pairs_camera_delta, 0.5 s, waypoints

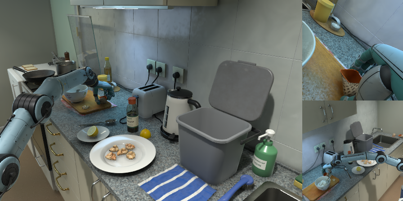R -307 -8 1471, 3 85 53, 49 -47 73, 52, tips 18 19 148, 25 90 149, 5 88 149, -15 83 145, -33 106 130. Camera 599, 0 -93 -38

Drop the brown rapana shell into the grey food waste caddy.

position x=-9 y=-38 z=-33 rotation rx=+0.1 ry=+0.0 rz=+0.0 grip=-15 thumb thumb_x=+0 thumb_y=+8 thumb_z=-1 index index_x=+0 index_y=-6 index_z=-1 middle middle_x=+0 middle_y=-3 middle_z=+0 ring ring_x=+0 ring_y=-1 ring_z=+0 little little_x=+0 little_y=-2 little_z=+0
